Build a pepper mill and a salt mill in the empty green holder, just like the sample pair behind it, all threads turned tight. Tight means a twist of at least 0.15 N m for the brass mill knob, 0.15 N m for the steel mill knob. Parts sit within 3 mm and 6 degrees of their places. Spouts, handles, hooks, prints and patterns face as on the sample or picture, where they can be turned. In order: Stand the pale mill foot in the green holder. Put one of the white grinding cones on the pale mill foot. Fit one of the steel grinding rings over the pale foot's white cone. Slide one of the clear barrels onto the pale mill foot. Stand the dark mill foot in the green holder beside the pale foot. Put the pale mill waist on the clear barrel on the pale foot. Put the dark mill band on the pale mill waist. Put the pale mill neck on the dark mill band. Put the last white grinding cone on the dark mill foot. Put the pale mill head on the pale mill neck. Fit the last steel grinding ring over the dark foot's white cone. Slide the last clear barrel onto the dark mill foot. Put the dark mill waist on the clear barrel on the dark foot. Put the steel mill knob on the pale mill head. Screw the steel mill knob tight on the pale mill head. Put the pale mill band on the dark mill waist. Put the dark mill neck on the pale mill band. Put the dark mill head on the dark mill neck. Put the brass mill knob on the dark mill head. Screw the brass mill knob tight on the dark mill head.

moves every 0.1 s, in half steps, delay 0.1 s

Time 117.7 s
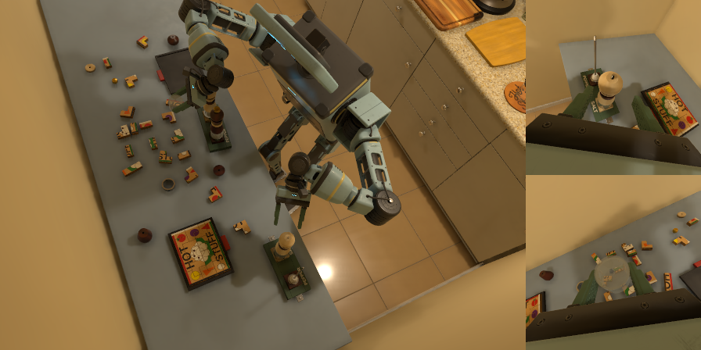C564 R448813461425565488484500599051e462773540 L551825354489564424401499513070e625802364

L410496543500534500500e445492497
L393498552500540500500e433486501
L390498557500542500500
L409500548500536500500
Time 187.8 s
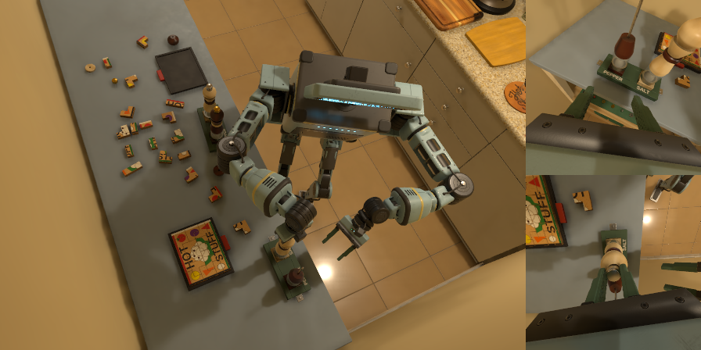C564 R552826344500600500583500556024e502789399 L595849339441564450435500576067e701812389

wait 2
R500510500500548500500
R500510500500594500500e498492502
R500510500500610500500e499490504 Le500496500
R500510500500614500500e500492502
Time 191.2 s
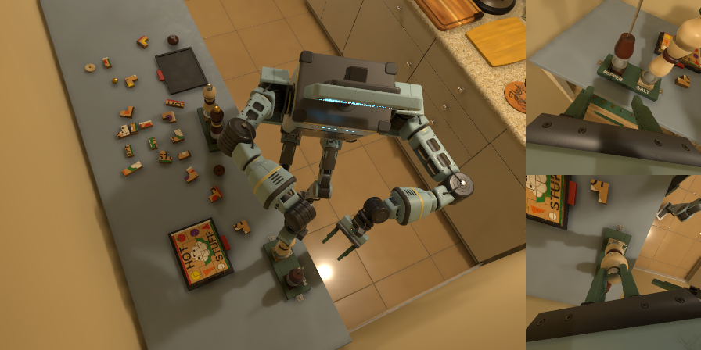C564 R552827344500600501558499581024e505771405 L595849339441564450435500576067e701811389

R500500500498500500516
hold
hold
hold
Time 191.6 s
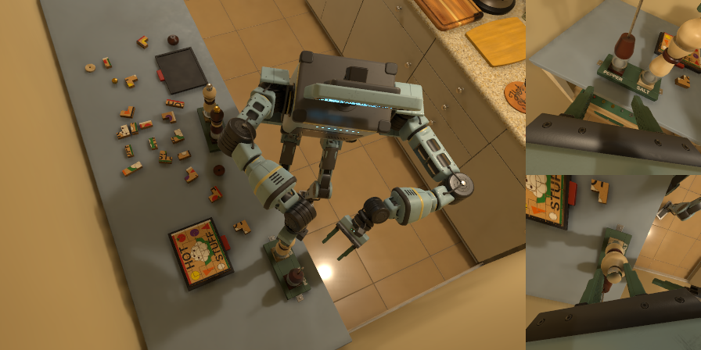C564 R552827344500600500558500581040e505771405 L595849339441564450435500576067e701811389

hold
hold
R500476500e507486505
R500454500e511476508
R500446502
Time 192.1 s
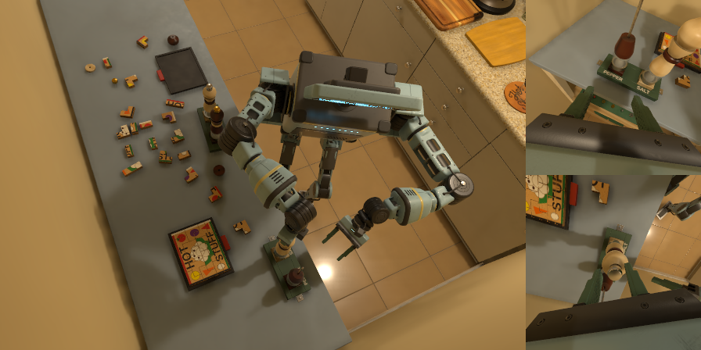C564 R552822344500600500559500581040e506769406 L595849339441564450435500576067e701811389

R500454502
R500474500
hold
hold
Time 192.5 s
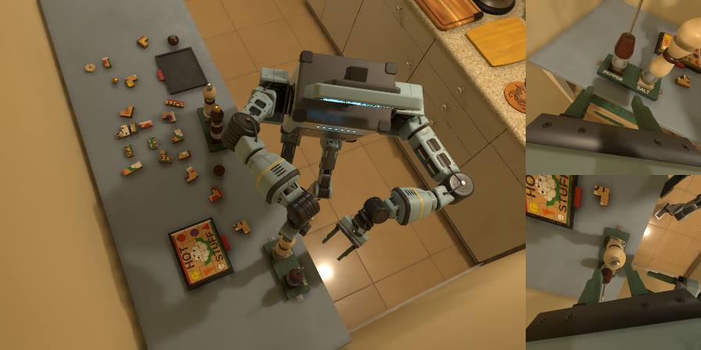C564 R552816344500600500558500581040e507766407 L595849339441564450435500576067e701811389

B499500499
B495497494
B487492485
B478486473
B468480462
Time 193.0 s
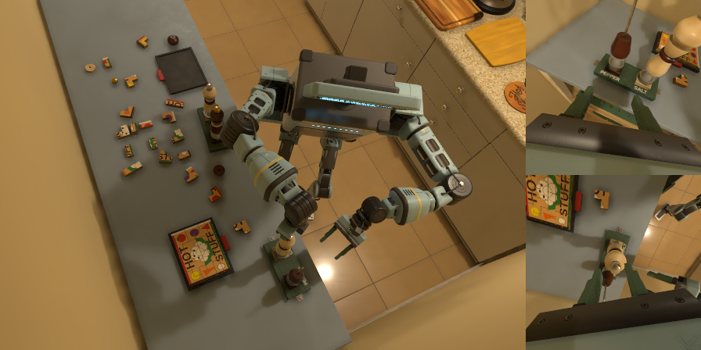C564 R546816349500600501561500579040e502766416 L590850342440564453438499578067e694811390

B460476454
B454473447
B450470442
B447469438
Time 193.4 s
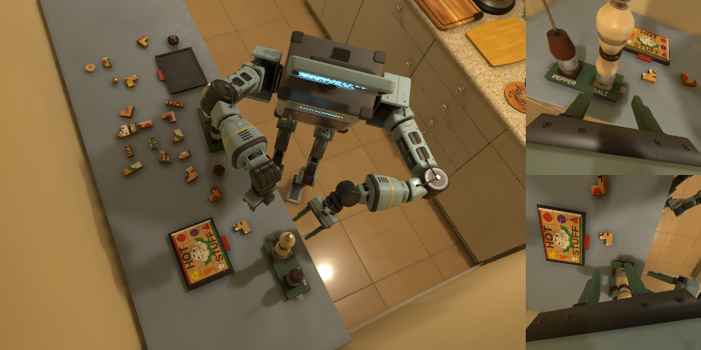C564 R518816378500600500572500570040e483766453 L560849365433564462450500587067e669811397

B445468436
B445469436
B448470439
B452472444
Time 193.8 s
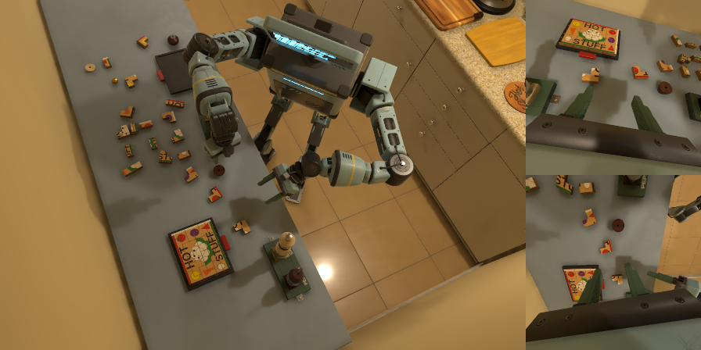C564 R487816422500600500584500554040e468766501 L526849401427564475468500595067e640811411

B458475451
B465479459
B474484468
B482489478
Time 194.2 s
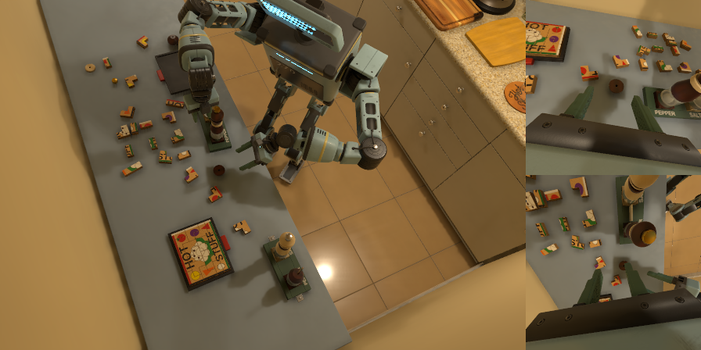C564 R472816457500600500591500542040e464766535 L507849431425564486481500598067e622811423

B492495490
hold
hold
R490504504500498502522 L492514487500492500500 B500500500
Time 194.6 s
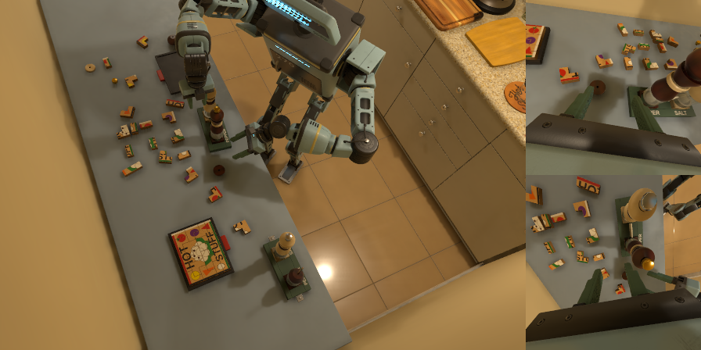C564 R469816463500600500592500539040e464766540 L504849436424564488484500599067e620811425

R478508516501496504500 L485524482500482500500
R464512528501492506500 L475536474500472500500
R449520537502486510500 L472544464500468500500
R427528549503482516500 L479540469500472500500
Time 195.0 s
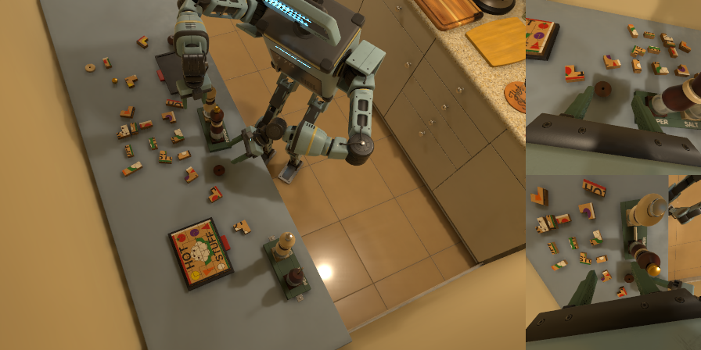C564 R464818468496600500590503544062e460767545 L500855432427564476469500595067e613818426

R409536562505478517500 L487524482500482500500
R400536571505476519500 L495508493
R398538571508474521500 L500502498
R400538569509474521500
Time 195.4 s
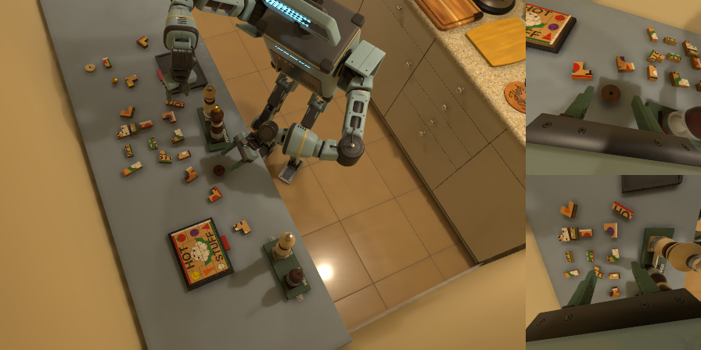C564 R444826481482598501580514559062e451771559 L498860428430564469459499591067e610820427

R400538569509476519500e466536564
R398538571509476521500
R398538571511476520500e472546561
R400536569511476520500e476548561
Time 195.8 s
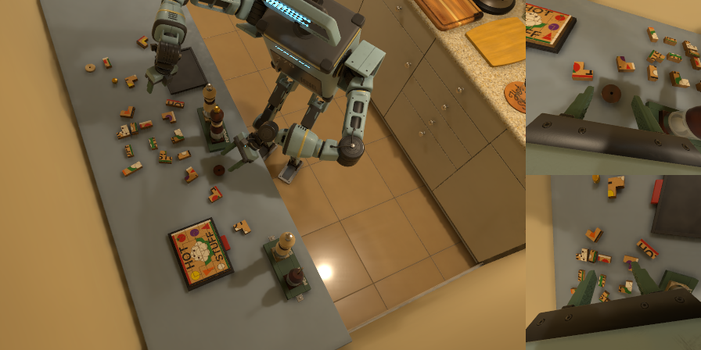C564 R421834497467594503565520574062e444779573 L498860428430564469459499591067e610820427

R398538570511478520500e484536561
R398538570513478520500
R400536569515478520500e491540554
R400536571515478520500e490546552 Le498496500
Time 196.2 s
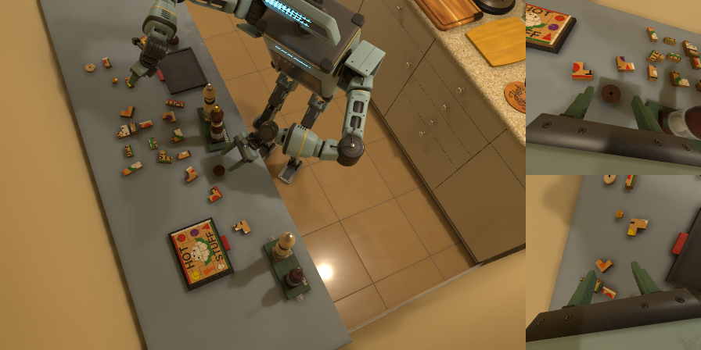C564 R399842512453588505547521586062e441788586 L498860428430564469459499591067e610820427

R400536571515478520500e496536549
R400534569515480520500
R400540569517480519500e498538535
R402534567517480519500e497538529
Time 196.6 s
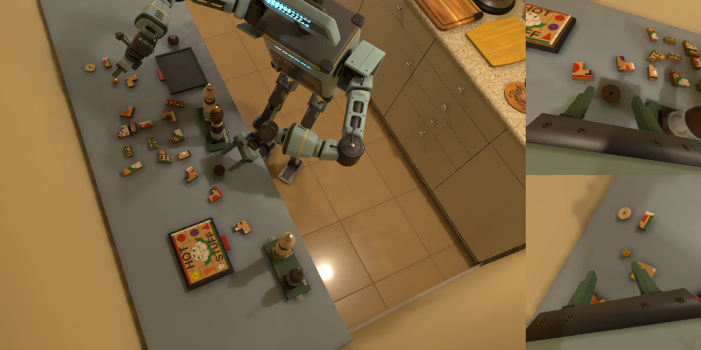C564 R377851528440580506530516594062e441796595 L498860428430564469459499591067e610820427

R402536569517482519500e500530522
R406534566517482519500e500522512
R414530559517484517500e501524508
R440520540512490512500e498526500
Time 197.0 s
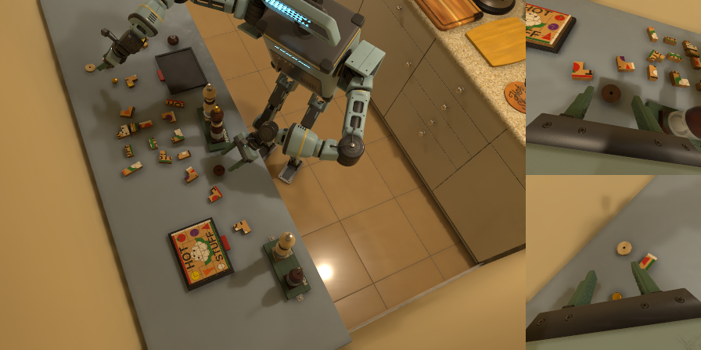C564 R356858543428569507515505599062e440802598 L498860428430564469459499591067e610820427

R463514524507494507500e498518498
R481506509503496504500e500504498
R489504506503498504500
R491502506
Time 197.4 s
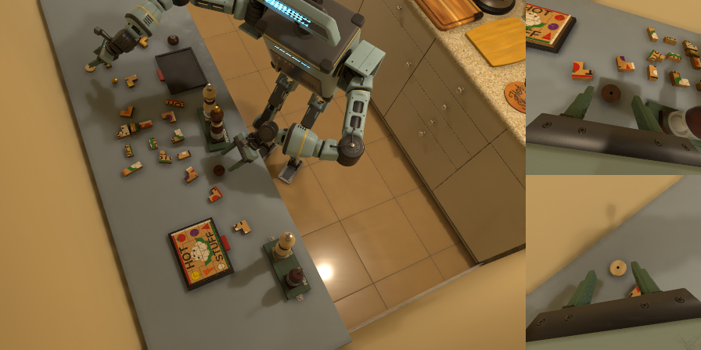C564 R348861548425565508510501599062e440804598 L498860428430564469459500591067e610820427

R491504506500498502500
R494502503
hold
hold
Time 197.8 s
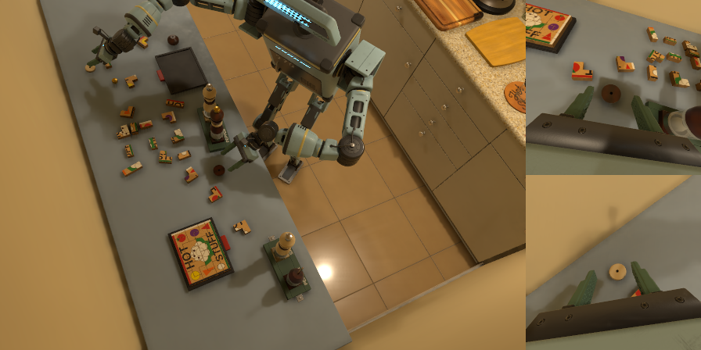C564 R347862549424564507509500600062e440804598 L498860428430564469459499591067e610820427

hold
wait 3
R488518502 L489518496
R476540504 L478538489
R470558505502500500500 L469556487
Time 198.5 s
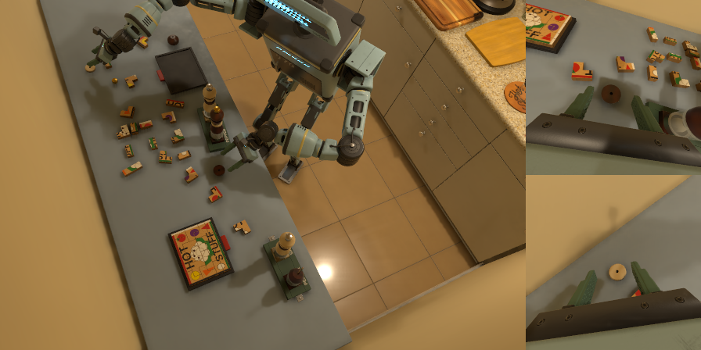C564 R345864550424564507510500600062e440806595 L496863428430564469459500591067e608822428

R468564503 L467560485498498500500e467526511
R476554502 L476552490e473522510
R486538502 L487534494
R496516501 L495516497500500500500
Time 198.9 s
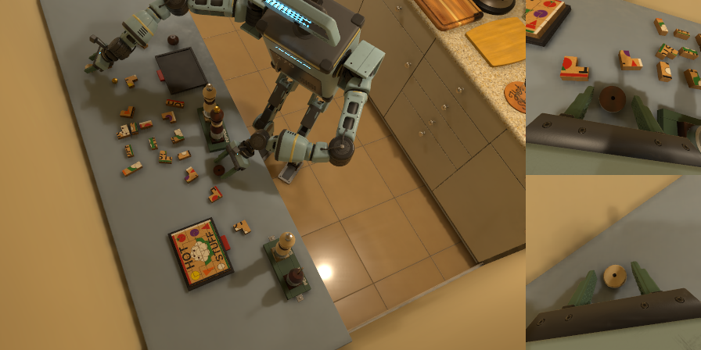C564 R339877551424564508510499600062e439812587 L490874425430564468458500591067e603827430

R500506500
L500500500
R500500500500500500476 L500500500500500500474
hold
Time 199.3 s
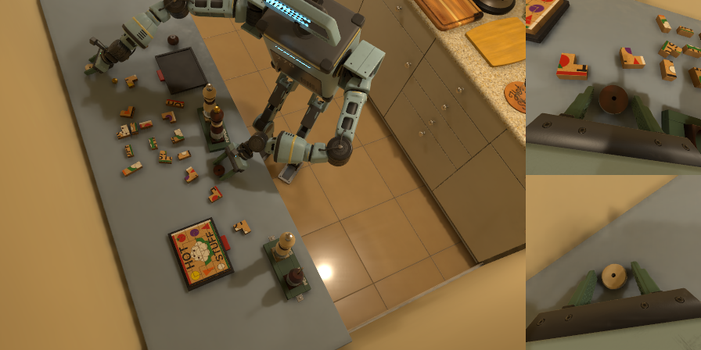C564 R339878551424564508510499600062e439812587 L490876425430564468458500591067e603828430

hold
hold
hold
hold
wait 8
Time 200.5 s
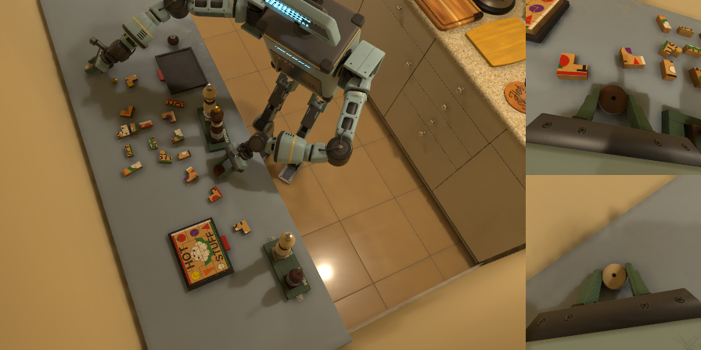C564 R339878551424564508510499600043e439812587 L490876425430564468458500591046e603828430

hold
hold
R500500502
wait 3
R502478498 L502478500
R509456492 L505452495500502500500
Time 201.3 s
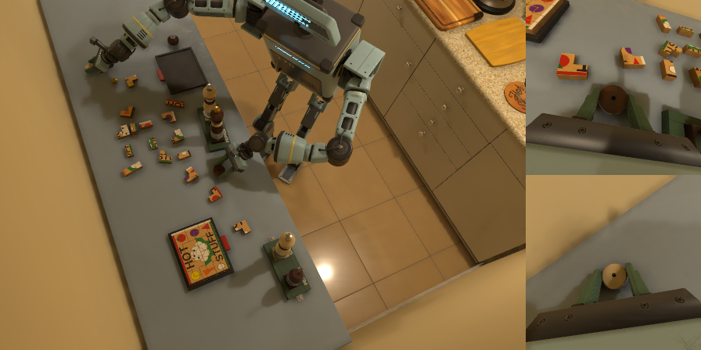C564 R339878551424564508510499600043e439811588 L490875425431564468458500591046e603827430

R532452474500498500500 L517428483500506500500
R555462452500494500500e502472524 L532420470500508500500e541442481
R574464433500492500500e503472520 L540410461500512500500
R587462423500490500500e502478514 L544406458502514498500
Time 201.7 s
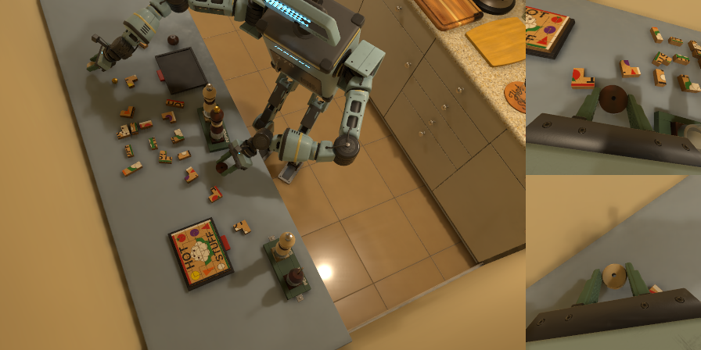C564 R348868543423564505507499600043e439805593 L495859420429564471463501593046e611815426

R592460418500490500500e500482502 L546404458502514500500
R594460416500490500500e501478494 L545404456500514500500
R594462416500490498500e499480482 L545406456500512500500
R594460416500490498500e497480472 L543400456500512500500
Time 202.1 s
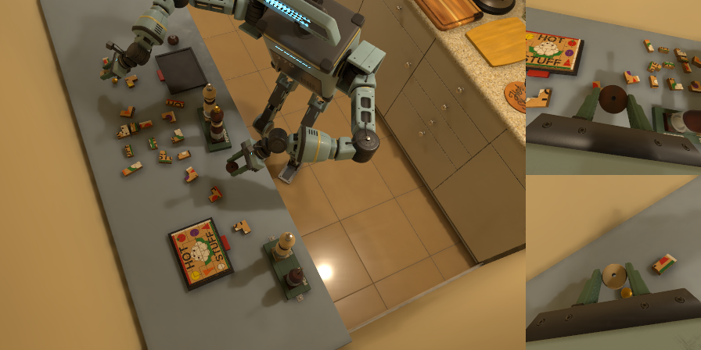C564 R368859525423564499499500600043e440801592 L505838410426564479473500596046e623803425

R594462418500490500500e498480464 L544408458500514498500
R594460416500490500500e499476456 L540412461500514500500
R593458414500490500500e501476447 L531428468500510500500
R594462416500488500500e507476442 L523454478500506500500
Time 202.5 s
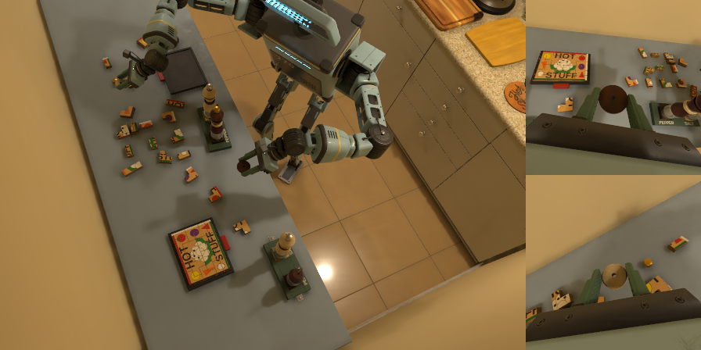C564 R389850507423564493491500600043e440796583 L514818402425564486482500598046e629797426

R594462418500488500500e508472436 L512474488500504500500
R594458418500490500500e511472431 L507484493
R592458418500490500500e516472424
R592460416500490498500e520474424
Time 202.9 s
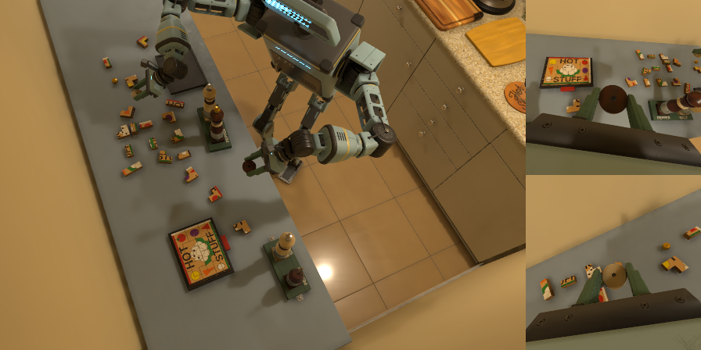C564 R409841488424564487483500598043e442790568 L517812399424564488484500599046e630796426

R594460416500490498500e526472423
R594460416500490500500e533472418
R596458415500488502500e539474417
R596460417500488500500e544476420
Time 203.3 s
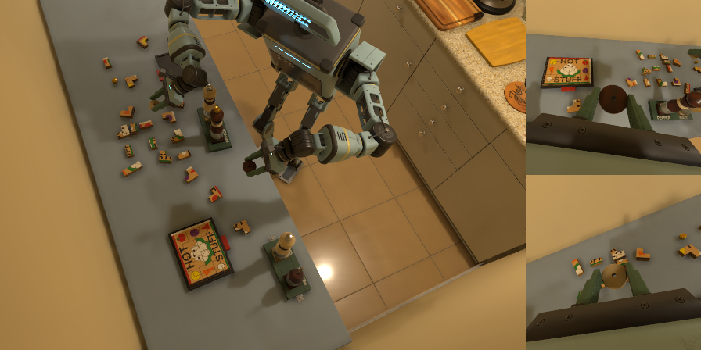C564 R430832470426564481475500597043e449784550 L517812399425564488484500599046e630796426

R594460418498490500500e550478421
R594460418498490500500e556480422
R594460418500488500500e563480425
R592456418500488500500
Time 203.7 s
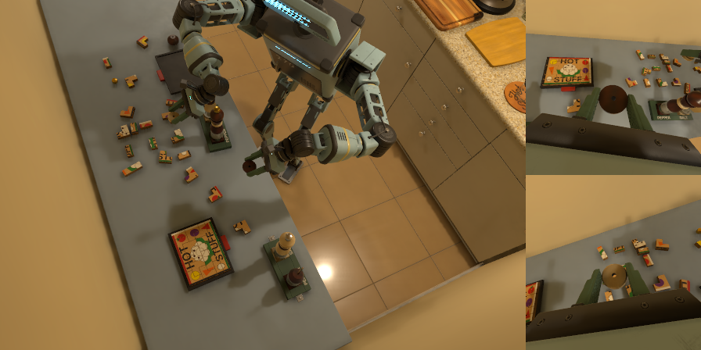C564 R450823452428564475467500594043e461779533 L517812399425564488484500599046e630796426

R585462427500490500500
R571468440498492500500
R544482460
R519492481500498500500
